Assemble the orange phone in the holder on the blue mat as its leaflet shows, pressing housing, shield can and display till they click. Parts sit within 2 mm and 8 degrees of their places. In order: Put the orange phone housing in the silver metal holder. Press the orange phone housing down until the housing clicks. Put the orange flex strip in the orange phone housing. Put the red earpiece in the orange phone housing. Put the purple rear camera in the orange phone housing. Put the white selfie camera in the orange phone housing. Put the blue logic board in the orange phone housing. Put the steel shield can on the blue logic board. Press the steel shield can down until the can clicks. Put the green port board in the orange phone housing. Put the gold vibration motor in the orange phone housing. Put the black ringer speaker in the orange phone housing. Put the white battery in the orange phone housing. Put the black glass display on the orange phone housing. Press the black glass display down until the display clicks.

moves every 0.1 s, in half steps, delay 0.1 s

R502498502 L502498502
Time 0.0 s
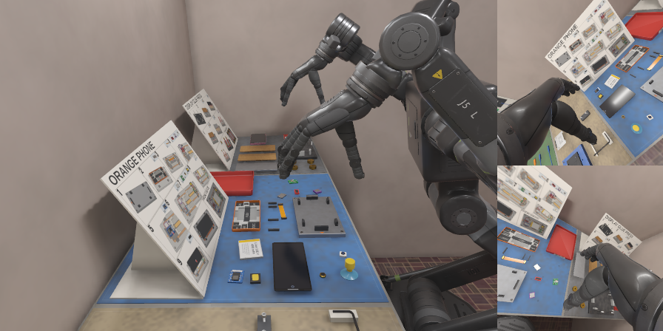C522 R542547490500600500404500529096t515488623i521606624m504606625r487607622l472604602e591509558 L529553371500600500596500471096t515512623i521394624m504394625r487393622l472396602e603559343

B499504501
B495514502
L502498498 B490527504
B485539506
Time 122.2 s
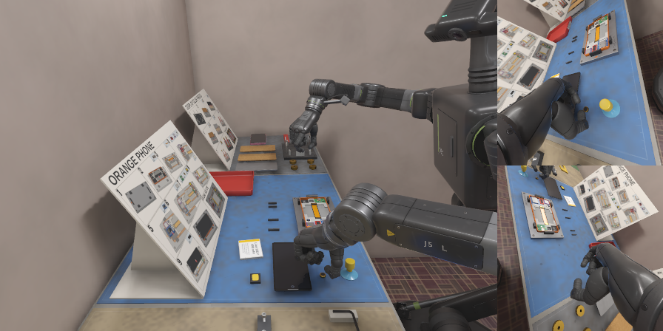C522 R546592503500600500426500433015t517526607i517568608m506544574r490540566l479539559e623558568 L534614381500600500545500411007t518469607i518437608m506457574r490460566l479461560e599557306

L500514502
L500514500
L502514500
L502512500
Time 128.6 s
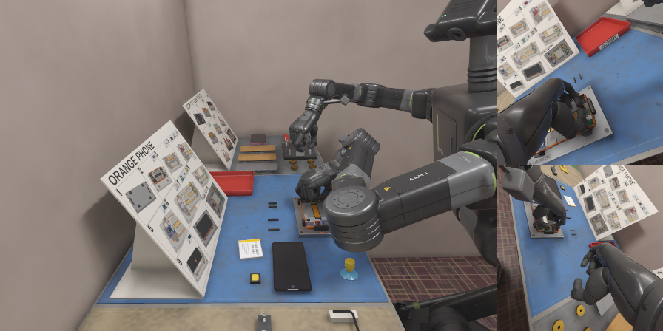C522 R547592503500600500426500433015t517526607i517568608m506544574r490540566l479539559e623558568 L542614455490599510599510496001t518465607i519443608m506456563r490457556l478459551e547580375

L502498496
L504498496
L504498496
L504498496500502498500
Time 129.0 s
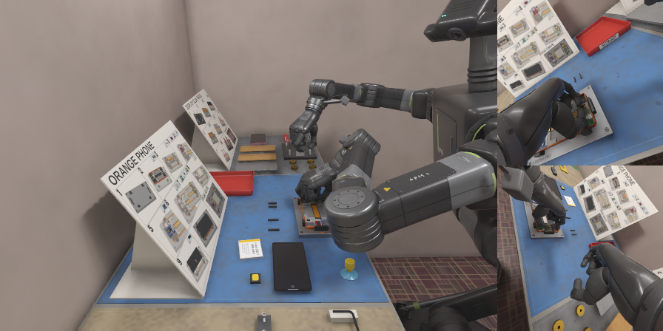C522 R547592503500600500426500433015t517526607i517568608m506544574r490540566l479539559e623558568 L542614455490599510599510496001t518465607i519443608m506456563r490457556l478459551e547580375

L502500498496502492500e496488502
L500500498489502486500t500495498i500505498e492476508
L500498500491500488500t500499499i500502499
Lt500501500i501500500
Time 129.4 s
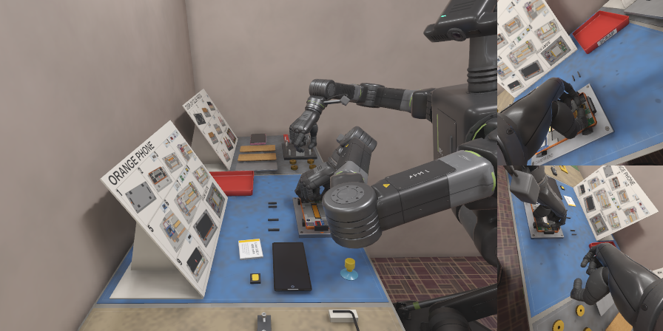C522 R547592503500600500426500433015t517526607i517568608m506544574r490540566l479539559e623558568 L543615455497600505600503495001t519465607i518442608m506456563r490457556l478459551e546577376

Lt500502500i500499500
Lt500503501i500498500
Lt500502500
L502498498i500497500m500501504r500502503l500501501
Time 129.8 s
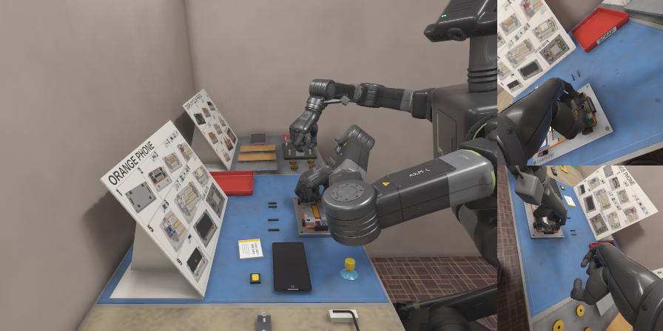C522 R547592503500600500426500433015t517526607i517568608m506544574r490540566l479539559e623558568 L543615455498600505600503495003t518467607i519441608m506456563r490457556l478459551e546578376

Lt499500500m500500506r500503504l501503503
Lt499500500m500500506r500502507l501502505
L500498498i499500500m500500506
L498498498m500501505r500501503
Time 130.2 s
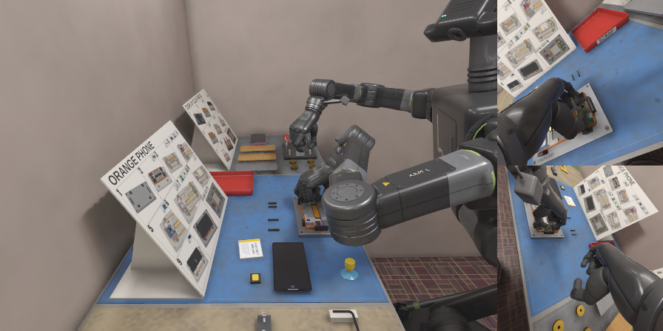C522 R547592503500600500426500433015t517526607i517568608m506544574r490540566l479539559e623558568 L543615455498600505600503495005t518467607i519439608m506456569r490460562l479461555e546578376

Lm500500504r500500502l500500502
Lr500500502
Lr500500502l500500502
Lm500500501r500500502l500500502
hold
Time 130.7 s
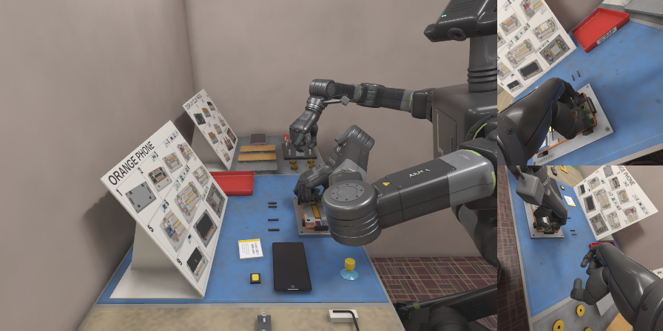C522 R547592503500600500426500433015t517526607i517568608m506544574r490540566l479539559e623558568 L542615455498600505600503495004t518467607i518439608m506456574r490460566l478461559e546578376

L500494494t500506501i500494500e498488496
L495484488t499509501i499492500e495476488
L485478471498506500500i499492500e496460462
L472478449498516500500t499504499e503458426
L461482430500526500500t500501499e517466391
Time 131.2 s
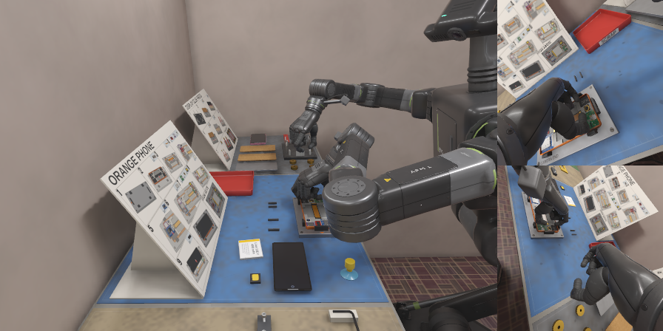C522 R547592503500600500426500433015t517526607i517568608m506544574r490540566l479539559e623558568 L541612453498600505600503494015t517475607i517432608m506456574r490460566l478461559e545573373

L456486424500536500500e534486374
L454488424500542500500
L456494426498546498500
L456496426498548498500
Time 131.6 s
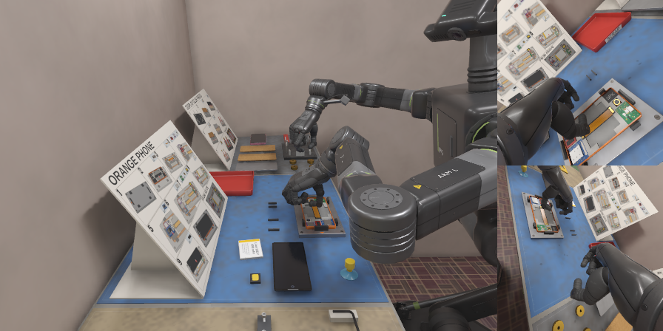C522 R546592503500600500426500433015t517526607i517568608m506544574r490540566l479539559e623558568 L533610439499600504596503471017t517476607i517430608m506456574r490460566l478461559e551569350

L457496428498550500500
L459494428500550502500
L459496428500550500500
L459498428498550500500
